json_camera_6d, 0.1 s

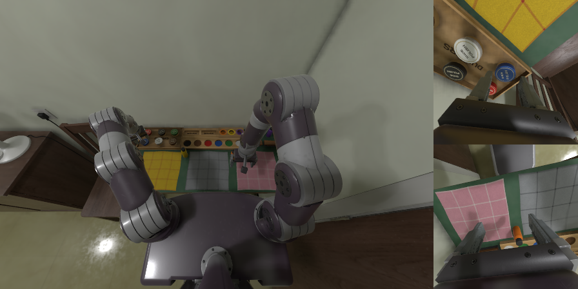R 128 101 754, 0 53 85, -100 0 0, 94. L -472 -31 935, -12 35 93, -86 43 -27, 57. Base. Head 0 58. Camera 845, 0 -53 -85
{"right": {"position": [0.128, 0.101, 0.754], "rotation": [-0.001, 0.847, -0.531, -1.000, -0.001, 0.002], "gripper": 0.094}, "left": {"position": [-0.472, -0.031, 0.935], "rotation": [0.492, 0.834, -0.252, -0.863, 0.428, -0.268], "gripper": 0.057}, "base": [0.000, 0.000, 0.000], "head": [0.002, 1.010]}

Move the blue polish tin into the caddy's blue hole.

{"right": {"position": [0.128, 0.102, 0.754], "rotation": [-0.002, 0.848, -0.531, -1.000, -0.001, 0.001], "gripper": 0.094}, "left": {"position": [-0.472, -0.030, 0.937], "rotation": [0.491, 0.835, -0.247, -0.863, 0.429, -0.267], "gripper": 0.057}, "base": [0.000, 0.000, 0.000], "head": [0.002, 1.010]}
